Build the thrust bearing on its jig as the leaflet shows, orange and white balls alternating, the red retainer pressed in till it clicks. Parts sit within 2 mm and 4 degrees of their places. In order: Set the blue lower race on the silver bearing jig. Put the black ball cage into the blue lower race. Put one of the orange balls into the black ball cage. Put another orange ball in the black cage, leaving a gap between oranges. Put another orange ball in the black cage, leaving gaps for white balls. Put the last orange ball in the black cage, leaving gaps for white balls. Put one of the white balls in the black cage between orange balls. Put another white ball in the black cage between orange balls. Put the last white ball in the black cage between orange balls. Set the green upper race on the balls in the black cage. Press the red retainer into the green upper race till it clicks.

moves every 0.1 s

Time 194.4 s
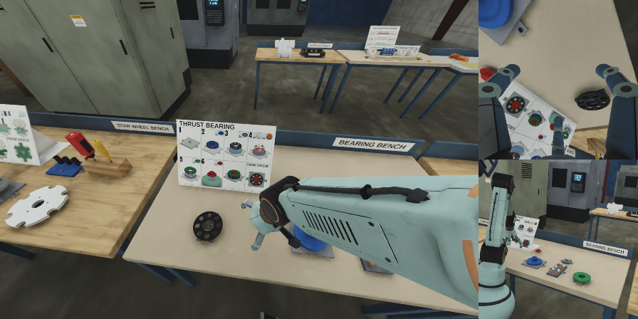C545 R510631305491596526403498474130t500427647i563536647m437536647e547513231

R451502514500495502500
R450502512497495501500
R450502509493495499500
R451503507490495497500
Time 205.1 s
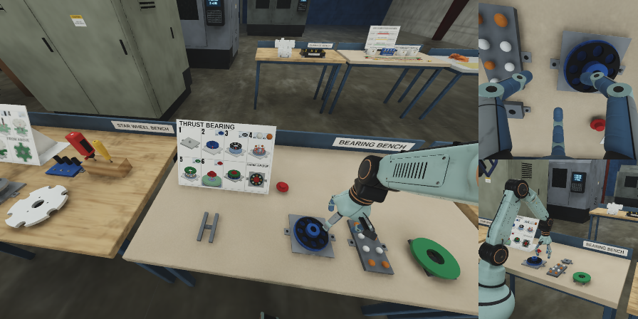C545 R582638309499600500415499553080t500447647i539523647m461522646e560520247

R550501508500502499500t500508500i490494500m510494500
R548505508500502499500t500512500i489494500m510494500
R545511507500502499500t500512500i489494500m510494500
R534516505t500512500i489494500m510494500
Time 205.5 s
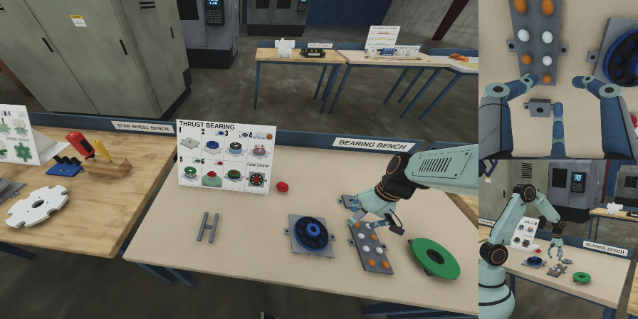C545 R603640313499600500416500555054t500459647i528516647m473516646e568525254

R517519503t500512500i490494500m509495500
R505516501t500512500i495497500m504498500
R500508500t500512500i496498500m504498500
Rt500502499i496498499m504498499
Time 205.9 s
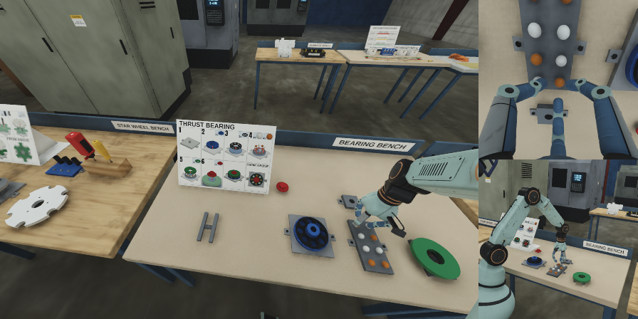C545 R608646313500600500417500555033t500474647i520511647m480512646e572529257

Rt500504498i491495497m509495497
Rt500502499i498499499m501499499
R499503500t500507499i495497498m505497498
R499510500t500510498i492496496m507496497
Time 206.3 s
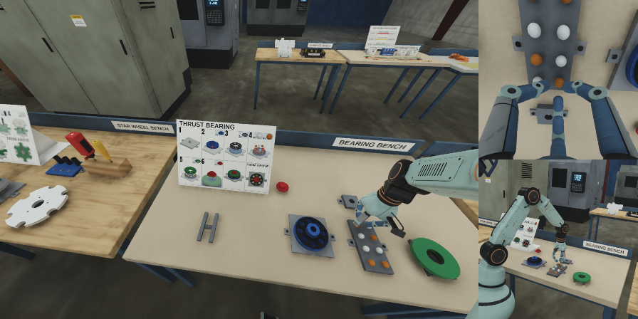C545 R608647313500600500417500555022t500478645i514508645m485509645e572529257

R499514499t500498501i502501501m499501501
R499515499t500498502i506503503m495503503
R500511500i508504503m493504503
hold
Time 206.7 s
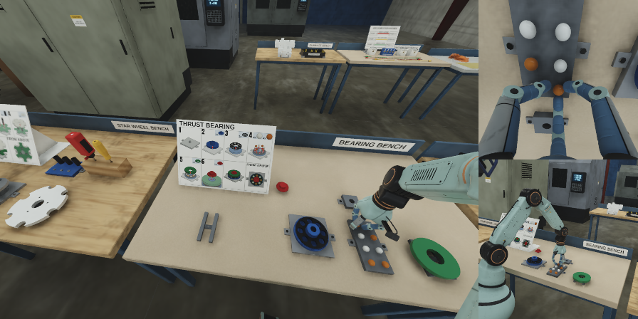C545 R608652313500600500417500555024t500479647i516509646m484510646e573531260

hold
hold
Rt500505500i496498500m504498500
hold
Rt500505500
